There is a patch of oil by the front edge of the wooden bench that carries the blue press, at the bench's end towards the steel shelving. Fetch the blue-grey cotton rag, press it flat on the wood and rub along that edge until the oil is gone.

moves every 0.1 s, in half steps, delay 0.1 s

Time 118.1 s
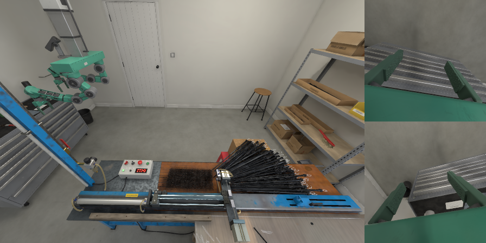C540 R111683634500600500499500400104e194653664 L126701534500600500499500400104e212670555

hold
B500500502
B500500506
B500500513
B499500520
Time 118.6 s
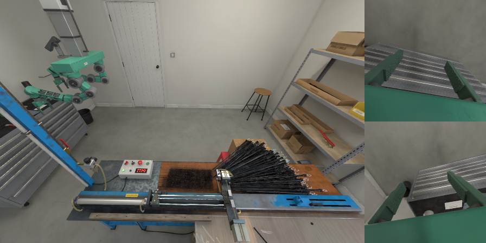C540 R111683633500600500500500400104e194653664 L127701533500600500500500400104e213670555

B499499527
B499499533
B499499539
B498499544
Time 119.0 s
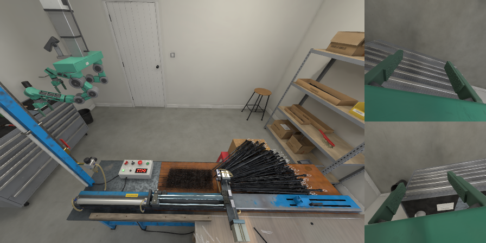C540 R110683623500600500509500400104e191653661 L135701524500600500509500400104e218670554

B498499549
B498499555
B499499560
B498499565
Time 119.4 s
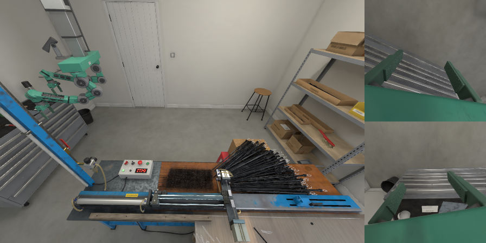C540 R112683605500600500524500403104e185653656 L152701511500600500524500403104e228670554

B498499569
B498498571
B498498575
B498498578
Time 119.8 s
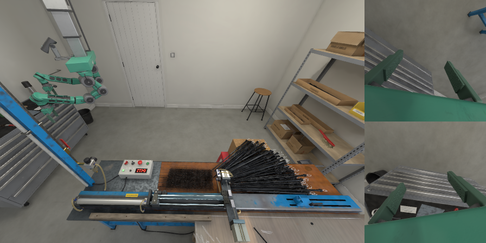C540 R118683581500600500544500410104e179653646 L177701498500600500545500410104e243670556

B497498580
B497499582
B498499584
B498498584
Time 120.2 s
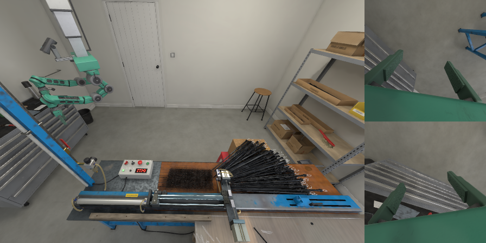C540 R132683555500600500565500424104e175653634 L210701490500600500565500424104e258670562

B497498584
B497498584
B498498582
B498498582
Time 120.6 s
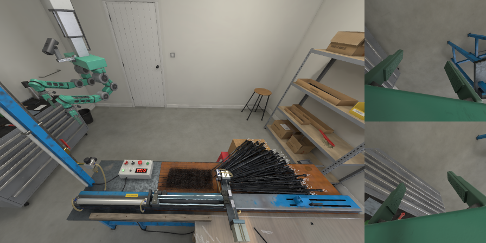C540 R152683534500600500582500443104e174653621 L244701490500600500582500443104e273670572

B497498580
B497499578
B498499574
B498498571
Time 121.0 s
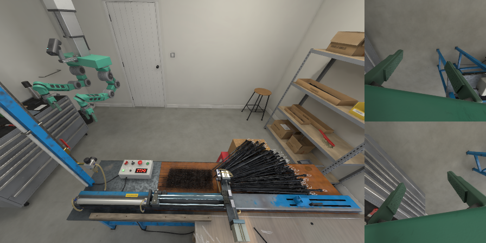C540 R176683519500600500594500465104e176653608 L276701498500600500594500465104e284670585

B498498567
B498499562
B498499558
B499499554
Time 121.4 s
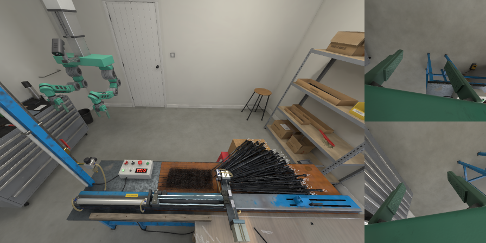C540 R198683510500600500599500484104e180653598 L299701511500600500599500484104e290670598

B499499548
B499499542
B499499536
B499500531
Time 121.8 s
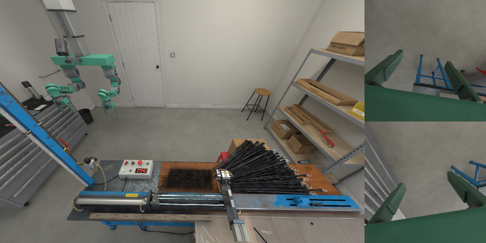C540 R214683507500600500600500498104e184653591 L314701522500600500600500498104e293670607

B499500524
B499500517
B499499511
hold
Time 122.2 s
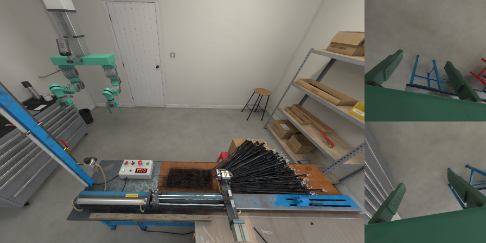C540 R222683507500600500600500505104e187653588 L321701529500600500600500505104e294670613

hold
hold
hold
hold
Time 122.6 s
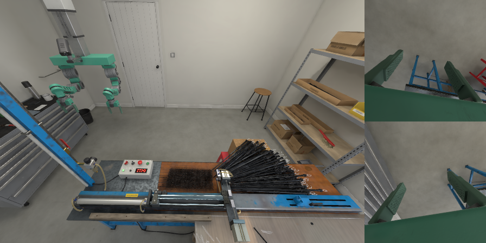C540 R222683507500600500600500505104e187653588 L321701529500600500600500505104e294670613

R480506491500504500500 L489500496500502500500
R458514481500510500497e488520490 L476500492500506500500e498498498
R436522470500514500500 L463502486500508500500
R423524464500516500495 L457502483500510500500
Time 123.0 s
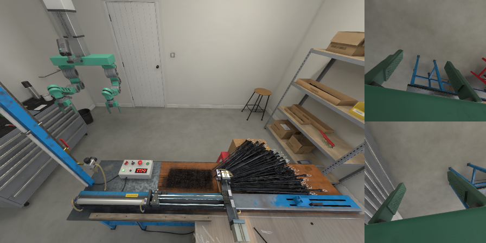C540 R216685504500600500600500501104e186655587 L318701527500600500600500503104e294670613

R414526459500518500500 L450500480500512500500
R406530457500520500500e473512484 L446502481500512500500
R402528458498520500500 L446502479500512500500
R398526462500520500496 L448502480500512500500
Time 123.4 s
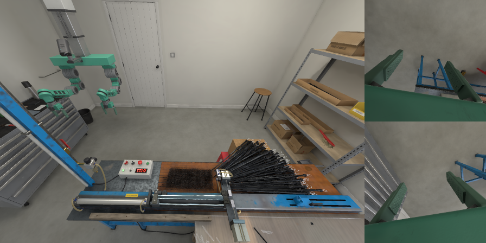C540 R198691496500600500599500487099e180659583 L307701523500600500600500495104e293670611

R397522466500522500500 L452502482500512500500
R393518469498522502500 L461502484498510502500
R393514479498520502500 L472500488498506502500
R392510485500520500496e464498490 L481500493500504500500
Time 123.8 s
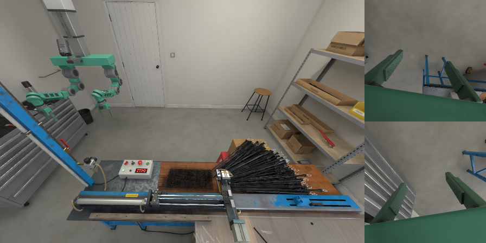C540 R176695489500600500596500472095e174661579 L298701520500600500599500487104e291670609

R391506492500520500500e464494494 L489500496
R390504496500520502497
R391508504500522502500
R390506506498522500500
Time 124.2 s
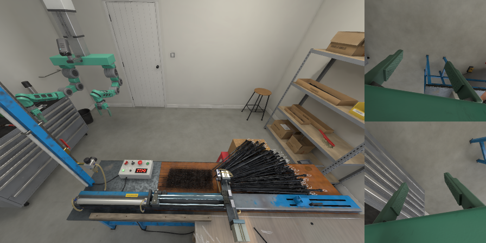C540 R153697487500600501591500458088e166661577 L296701519500600500599500486104e291670608

R389506512498520500500 L498500500
R389504516500520500496
R392504520500522500500e462494500
R392506524500522502500e462494502
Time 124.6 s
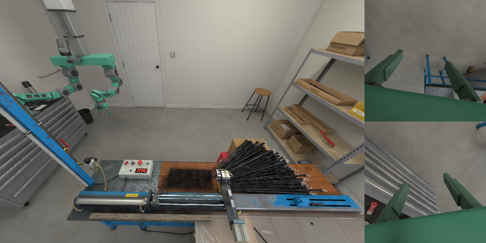C540 R129698490501600500583499444084e158662576 L296701519500600500599500486104e291670608

R393504530500520502500e463496506
R394506536500520500496e461498509
R397506539500520500500e461498510
R398506543500522502500e462498512
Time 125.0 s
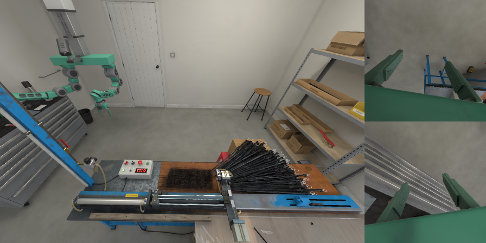C540 R107699497501600500574499432080e149661578 L296701519500600500599500486104e291670608

R400504547500522502500
R403504551500520500496
R404506555500520500500
R406506558500520502500
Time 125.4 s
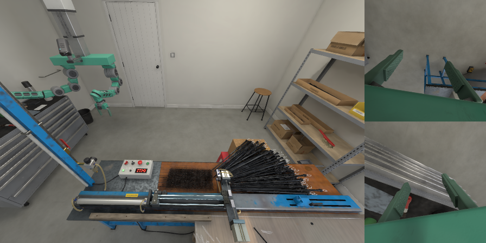C540 R083700508501600500561500421076e139660581 L296701519500600500599500486104e291670608

R411504563500520502500
R412504567500522500496
R412504571500522500500
R417506575500520502497
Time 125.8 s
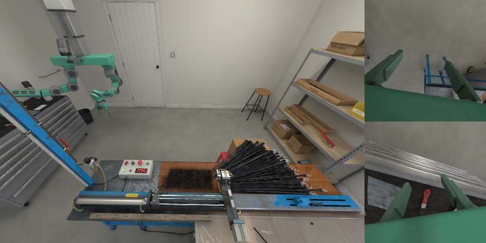C540 R067701521501600500549500413072e133660584 L296701519500600500599500486104e291670608

R422506578500520502500e470496525
R426506581500522500500e470494529
R427504583500522500500e468494530
R429506583500520502497e468496530
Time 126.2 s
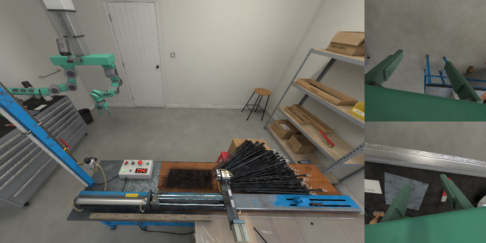C540 R050702537501600500535500406069e126659589 L296701519500600500599500485104e291670608

R438506577500518500500
R446502566500516500500
R460502551500512502500
R472502537500508502500
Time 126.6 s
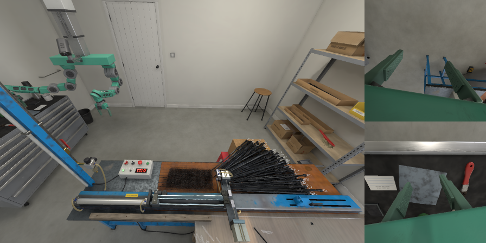C540 R037703553500600500523500403066e119658596 L296701519500600500599500486104e291670608

R485504521
R493502509500502500500
L500500500
hold
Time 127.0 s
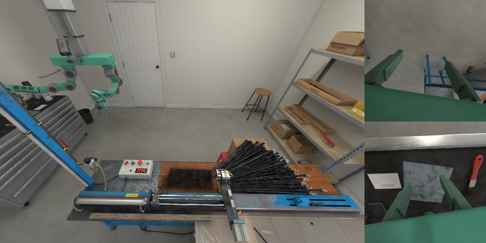C540 R035704556500600500520500402066e118658597 L296701519500600500599500486104e291670608

hold
R487516504
R471536509500502500500
R458558513
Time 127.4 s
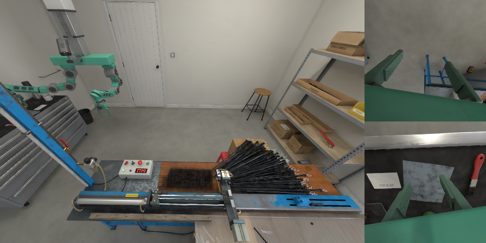C540 R033706557500600500520500402066e118658597 L296701519500600500599500486104e291670608

R452570514
R454580514
R461582510500502502500
R475576506
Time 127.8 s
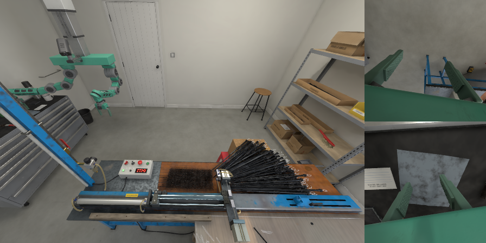C540 R024721560501600500519500402066e111658597 L296701519500600500599500486104e291670608

R486566502500500502460
R494548501500500500460
R498532500498500500460
R498516500
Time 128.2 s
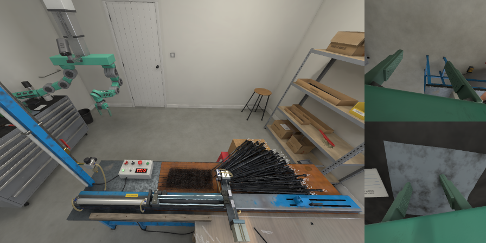C540 R021733560501600500519500402065e107658596 L296701519500600500599500486104e291670608

R502516502500500500490
R504516499500500500490
R506516499500500500490
R506514501500500498490
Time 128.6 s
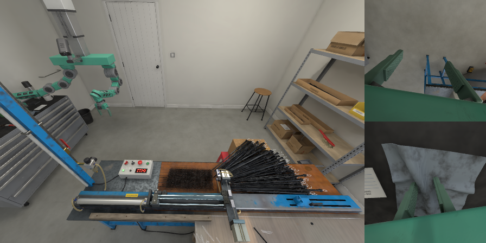C540 R020735560499600500519500402028e107659596 L296701519500600500599500486104e291670608

R506514501500500498490
R504516501500500498490
R506516501500500500490
R506514501502500500492
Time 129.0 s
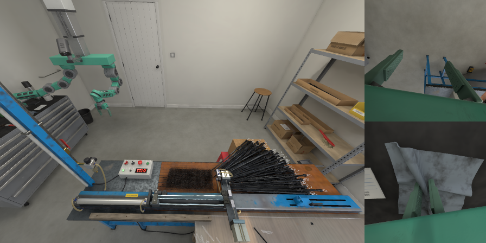C540 R020735560500600500519500402015e107659596 L296701519500600500599500486104e291670608

R508514501502500498494
hold
hold
R507510503500498500495
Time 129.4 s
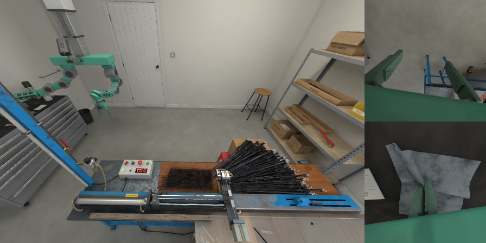C540 R020736560500600500518500402003e107658596 L296701519500600500599500486104e291670608

hold
hold
hold
hold
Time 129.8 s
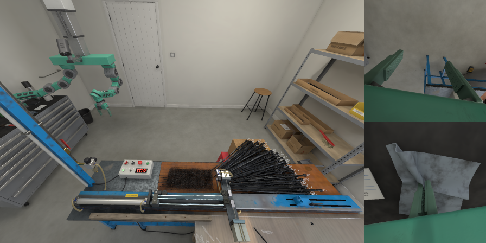C540 R020736560499600500519500402002e107659596 L296701519500600500599500486104e291670608

R509486505
R513460506
R517430503
R523414502
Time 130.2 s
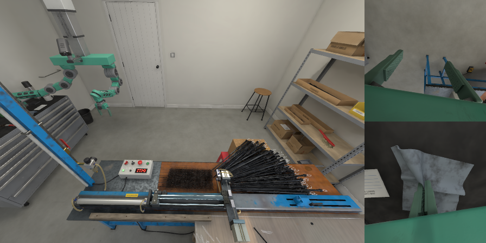C540 R022731561500600500519500402002e109660597 L296701519500600500599500486104e291670608

R536406500500494498500
R554406497502486498500
R574418492502478498500
R590436483502474498500
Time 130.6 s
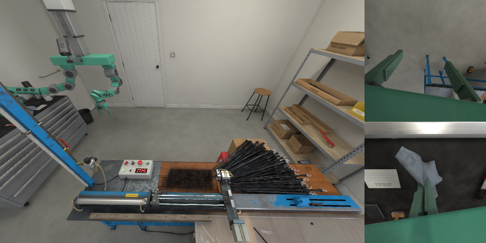C540 R031711561499600500526500403002e115662598 L296701519500600500599500486104e291670608

R596456468502474498500
R595468450502474498500
R590480430500472498500
R584490419500472498500
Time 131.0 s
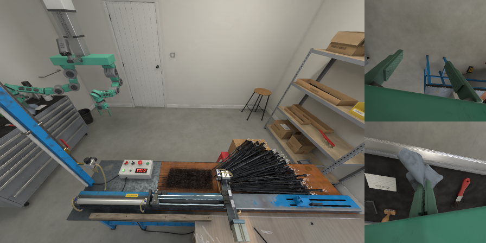C540 R050702553499600500543500410002e128665599 L296701519500600500599500486104e291670608

R579498416500472498500
R580500418500472498500
R582500421500474500500
R585500425500474500500
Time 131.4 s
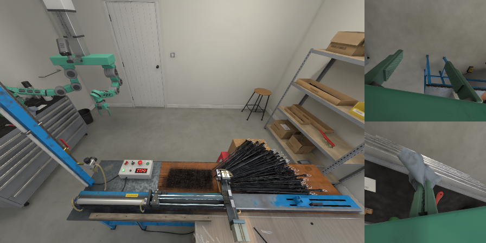C540 R067702536500600500560500420002e136666594 L296701519500600500599500486104e291670608

R589500428500472500500
R592500432500472498500
R595500438500474498500
R596500442500474500500
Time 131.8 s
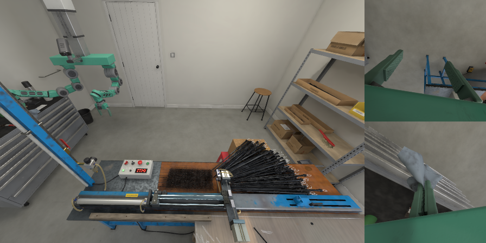C540 R086702521500600500575500434002e143667590 L296701519500600500599500486104e291670608

R599500447500474500500
R601500451500474498500
R604500456500474498500
R605500462500474500500
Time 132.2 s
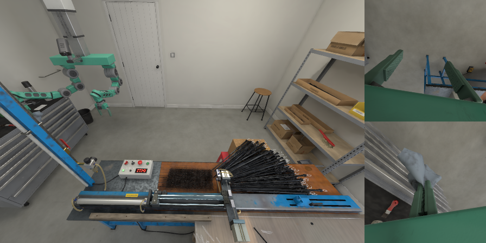C540 R107702510500600500586500449002e151669588 L296701519500600500599500486104e291670608

R608500466500474500500
R609502470500474498500
R610502476500472498500
R610500482500472500500
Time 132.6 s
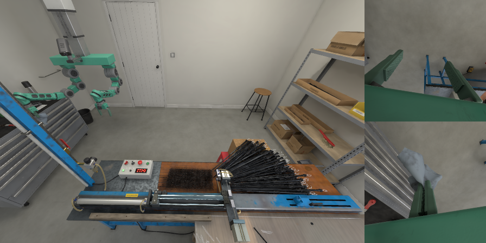C540 R130702503500600500594500467002e158670587 L296701519500600500599500486104e291670608

R611500488500474500500
R614500493500474498500
R613500499500474498500
R612500504500474500500
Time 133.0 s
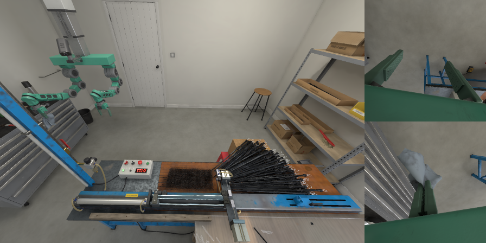C540 R154702501500600500599500486002e166671588 L296701519500600500599500486104e291670608

R605500507500474500500
R595500509502478498500
R581500509502482498500
R562500506500486500500
